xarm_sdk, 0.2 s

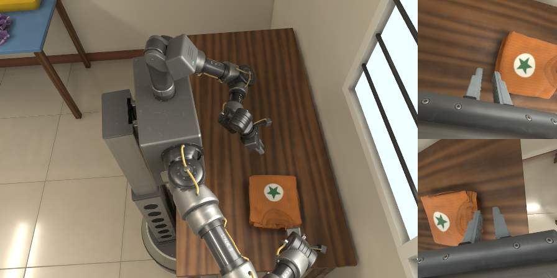R 420 -403 147, 28 28 -92, -9 -95 -31, 21. L 390 -8 182, 42 -16 -89, -22 -97 7, 20. Base. Camera 95 -693 1427, 6 53 -85, 98 -18 -4
right.set_servo_cartesian([420.2, -402.7, 146.9, -161.1, -14.0, -9.9])
right.set_gripper_position(163)
left.set_servo_cartesian([389.7, -8.2, 181.8, 175.4, -26.3, -10.5])
left.set_gripper_position(153)
base.move(0.0, 0.0, 0.0)

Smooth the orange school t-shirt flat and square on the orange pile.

right.set_servo_cartesian([435.0, -392.8, 128.4, -153.6, -11.8, -10.0])
left.set_servo_cartesian([389.6, -8.2, 181.5, 175.4, -26.3, -10.5])
